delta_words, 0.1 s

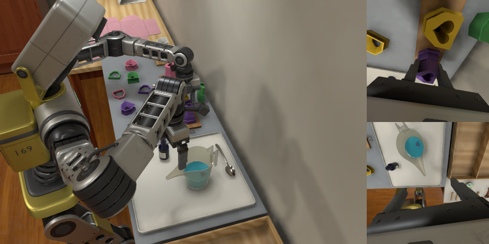R -27 684 594, 0 100 0, 46 0 -89, 110. L 16 869 989, 5 98 -16, 96 -1 27, 41. Base. Camera 1806, 0 70 72, 100 -1 0

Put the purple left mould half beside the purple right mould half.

R right 0 L down 2 tipaway 0 open 16 B500500500
